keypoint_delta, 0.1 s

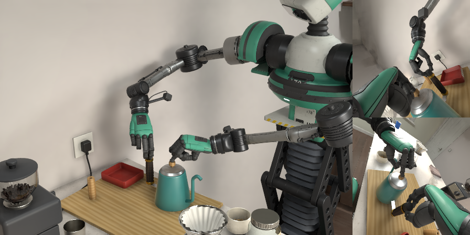R -108 648 1322, 0 100 1, 16 1 -99, 17, tips 16 31 124, 24 66 126, 6 61 124, -10 42 56, -22 41 51. L -16 639 1251, -65 76 4, 76 65 -5, 0, tips 21 -44 80, 17 -50 125, 6 -44 75, -10 -40 66, -22 -39 60. Base. Camera 811, 0 37 93, 100 1 0

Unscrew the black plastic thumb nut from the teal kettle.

R500501498492501483509501518t500503499i498492498m501501501r500500501l500500501 L499507499501501500501501500t500499500i500501499m500500501r500500501l500500500 B500500500
